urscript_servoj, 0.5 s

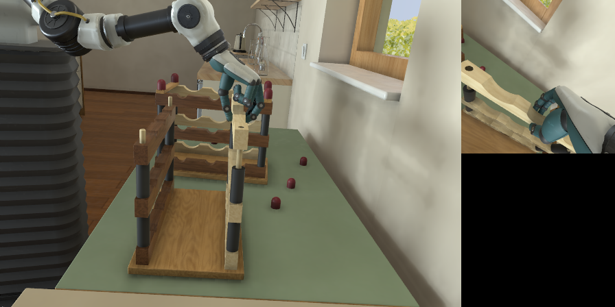R joints 41 44 57 38 -68 -8, 541 -619 280, 0 0 -100, 96 -26 0, 19, tips 15 28 124, 24 62 125, 6 63 125, -9 38 59, -21 41 53. Torso joints 441. Base. Camera 312 -1361 455, 27 91 -32, 96 -26 7
servoj([0.7136, 0.7676, 0.9904, 0.6617, -1.1782, -0.1455])
rq_move(204)
set_thumb([0.015, 0.028, 0.124])
set_index([0.024, 0.062, 0.125])
set_middle([0.006, 0.063, 0.125])
set_ring([-0.009, 0.038, 0.059])
set_little([-0.021, 0.041, 0.053])
set_torso([0.441])
set_base([0.000, 0.000, 0.0000])

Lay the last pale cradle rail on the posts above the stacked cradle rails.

servoj([0.6999, 0.7395, 0.9106, 0.6608, -1.0957, -0.1846])
rq_move(244)
set_thumb([0.017, 0.045, 0.119])
set_index([0.023, 0.054, 0.122])
set_middle([0.006, 0.055, 0.122])
